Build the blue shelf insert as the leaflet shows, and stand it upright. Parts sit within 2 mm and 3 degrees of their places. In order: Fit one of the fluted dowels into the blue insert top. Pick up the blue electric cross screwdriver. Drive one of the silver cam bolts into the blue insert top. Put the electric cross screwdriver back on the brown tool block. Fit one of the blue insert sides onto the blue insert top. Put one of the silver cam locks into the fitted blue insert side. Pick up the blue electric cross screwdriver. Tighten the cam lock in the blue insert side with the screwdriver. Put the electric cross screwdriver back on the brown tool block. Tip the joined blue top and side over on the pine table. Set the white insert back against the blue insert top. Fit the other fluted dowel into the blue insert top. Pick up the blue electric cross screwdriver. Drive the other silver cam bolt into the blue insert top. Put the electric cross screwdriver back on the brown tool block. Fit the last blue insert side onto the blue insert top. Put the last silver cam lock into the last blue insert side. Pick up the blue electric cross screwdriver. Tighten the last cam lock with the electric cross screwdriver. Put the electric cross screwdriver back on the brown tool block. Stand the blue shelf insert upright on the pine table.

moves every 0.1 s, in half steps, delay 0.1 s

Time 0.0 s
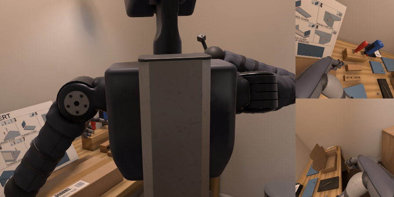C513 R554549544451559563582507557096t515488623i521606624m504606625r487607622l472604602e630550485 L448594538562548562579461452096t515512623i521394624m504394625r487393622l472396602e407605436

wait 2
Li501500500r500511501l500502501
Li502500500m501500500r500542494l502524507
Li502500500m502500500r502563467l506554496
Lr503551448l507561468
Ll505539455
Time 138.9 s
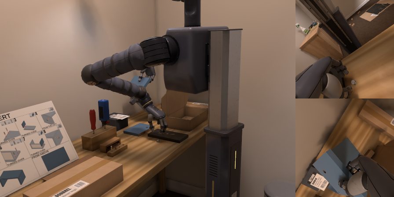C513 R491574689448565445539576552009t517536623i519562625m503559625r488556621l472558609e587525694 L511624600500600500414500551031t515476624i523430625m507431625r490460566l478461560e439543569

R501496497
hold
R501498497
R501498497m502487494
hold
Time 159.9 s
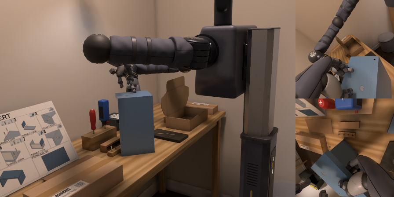C513 R485572588528499404486599495009t516535624i520560625m505558625r488556622l473556609e555545650 L474556580505600508442510419051t515486624i524420625m507420625r490460566l479461559e462510478

L406542569506498499500m500496500
L407546566506498499500
R500504496i500484494r500495498 L410548564504498502500
L417550565500498504500
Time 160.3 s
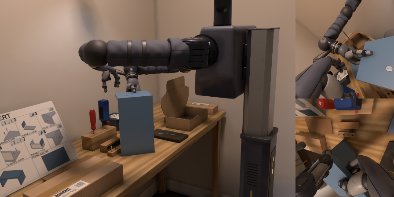C513 R485572588528499404486599495009t517535624i520560625m505558625r488556622l473556609e555545651 L454564595506599512443514419064t515493624i524414625m506414625r490460566l479461559e459515494

L441558578486496508500
L469560585472494512500
L489540560478496510500
hold
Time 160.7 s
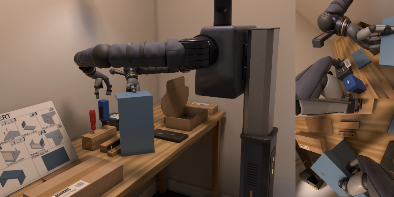C513 R485572588528499404486599495009t517535624i522560625m505558625r487556622l473556609e555545651 L443576611501600500444501417064t515493624i524414625m506413625r490460566l479461559e461519519

hold
hold
hold
hold
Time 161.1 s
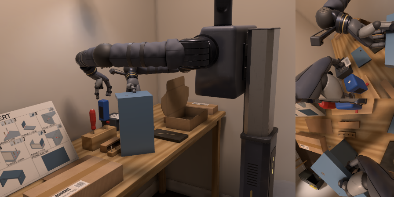C513 R485572587528500404486599495009t517535624i522560625m505558625r487556622l473556609e555545650 L443576611499600499445499417064t515493624i524414625m506413625r490460566l479461559e462519523

L501502506
L501502506
L501500502
hold
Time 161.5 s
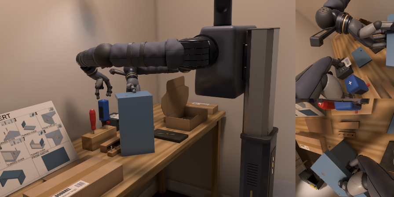C513 R485572588528499404486599495009t517535623i522560625m505558625r487556622l473556609e555545651 L443577612499600499445499417064t515493624i524414625m506413625r490460566l479461559e462519524

hold
L497500499
L499514498t500499500i500501500m500501500
L499536498500498500500
L499554498
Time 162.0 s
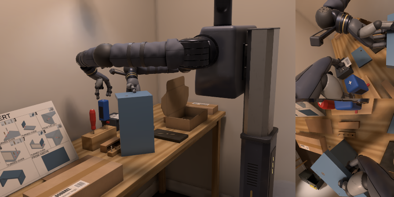C513 R485572588528499404486599495009t517535623i522560625m505558625r487556622l473556609e555545650 L443578612499600499445499417064t515493624i524414625m506413625r490460566l479461559e462520524

L499560498
L500562500
L500562500
L500552500
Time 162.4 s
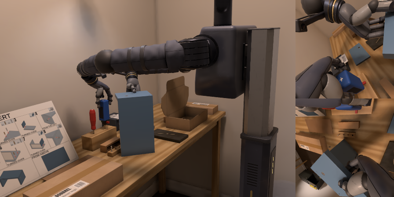C513 R485572588528499404486599495009t517535623i522560625m505558625r487556622l473556609e555545650 L443590612500600499445499416062t515492624i524415625m506414625r490460566l479461559e462526525

Rt504538479r501494497 L500538500
L500522500
hold
hold
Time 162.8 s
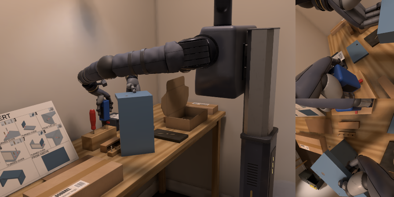C513 R485572588528499404486599495009t517535623i522560625m505558625r487556621l473556609e555545650 L443599612499600499445499416062t515492624i524415625m506414625r490460566l479461559e464531527

hold
L499500498
hold
L498500497
L497498495
hold
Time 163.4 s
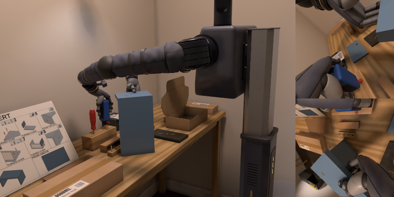C513 R485572588528499404486599495009t517535623i522560625m505558625r487556621l473556609e555545650 L443599611499600499445499416062t515492624i524415625m506414625r490460566l479461559e464531527

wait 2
Lt500494500i500506500m500505500
hold
Li500505500m500505500
Lt500496500i500505500m500505500
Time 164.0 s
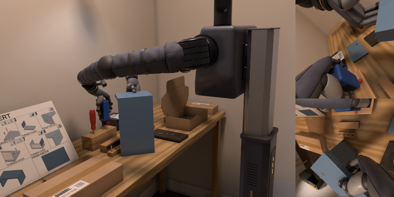C513 R485572588528499404486599495009t517535623i522560625m505558625r487556621l473556609e555545650 L443598611499600499445499416054t515488624i524419625m506418625r490460566l479461559e463531526

Lt500496500i500505500m500505500
Lt500496500i500505500m500505500
Lt500496500i500504500m500505500
Lt500501500i500504500m500505500
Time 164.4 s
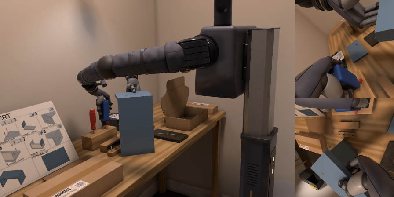C513 R485572588528499404486599495009t517535623i522560625m505558625r487556621l473556609e555545650 L443598611499600499445499416045t515484624i524425625m506424625r490460566l479461559e463531526

Li500504500m500505500
Li500504500m500505500
Li500499500m500502500
Lt501487498i499504499m500504498r500500499l500500499
Lt502471494i498512497m499511496r500500497l500500498
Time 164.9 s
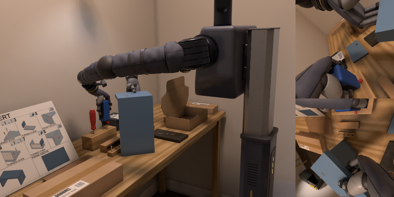C513 R485572588528499404486599495009t517535623i522560625m505558625r487556621l473556609e555545650 L443598611499600499445499416041t515485624i524429625m506429625r490460566l479461559e463531526

Lt504459486i498520494m499519492l501500497
Lt503464489i498517495m499517493r500500497l501499497
Lt502473493i499514497m500514495r500500497
Lr500500497l501499498
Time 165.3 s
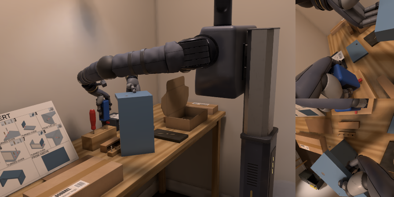C513 R485572588528499404486599495009t517535623i522560625m505558625r487556621l473556609e555545650 L443599611499600499445499416036t515481624i523430625m506430625r490460563l479461556e463531526

Lr500500497l500500498
Lt502472492r500500497l500500498
L502492499
L502466499501500502500r500499497l500499498
